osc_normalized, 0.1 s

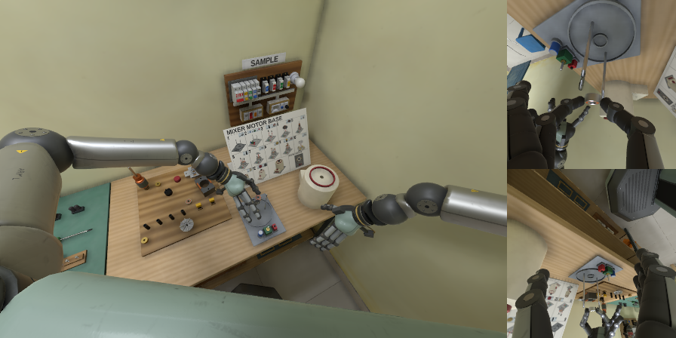R 400 -207 947, 11 46 -88, -97 25 1, 126, tips 0 -75 145, 23 74 147, 0 74 147, -23 74 146. L 474 36 970, -3 -72 -70, 100 2 -6, 22, tips 0 22 145, 23 -91 138, 0 -18 146, -23 -91 138. Base. Head 7 51. Camera 131 8 1569, 62 7 -78, 11 -99 0

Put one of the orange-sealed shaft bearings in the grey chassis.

[0.000, 0.000, 0.000, 0.000, 0.000, 0.000, -1.00, 0.000, 0.000, 0.000, 0.000, 0.000, 0.000, 0.000, 0.000, 0.000, 0.000, 0.000, 0.000, 0.002, 0.002, -0.043, 0.007, 0.002, -0.014, 0.88, 0.000, 0.000, 0.000, 0.000, 0.000, 0.000, 0.000, 0.000, 0.000, 0.000, 0.000, 0.000, 0.000, 0.000, 0.000, 0.000, 0.000]
